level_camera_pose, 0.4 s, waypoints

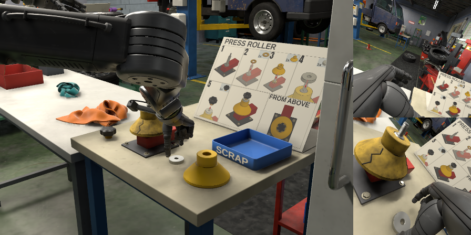R -10 388 899, -1 100 2, 45 -1 90, 42, tips 13 2 105, 12 77 105, 5 36 58, -8 34 51, -18 34 46. L -313 54 1190, 84 47 -28, -33 3 -94, 81, tips 13 10 103, 18 -89 104, 3 -89 105, -11 -90 102, -24 -88 86. Base. Camera 427, 0 32 95, 100 1 0
R498597475499600502545499590042t500500500i500500500m500500500r500500500l500500500 L422513548584547472467503406081t500500500i500500500m500500500r500500500l500500500 B500500500

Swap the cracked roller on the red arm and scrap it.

R487567489493597522555486582045t500498500i500501500m500500504r500500504l500500503 L422513548583547472467502406081
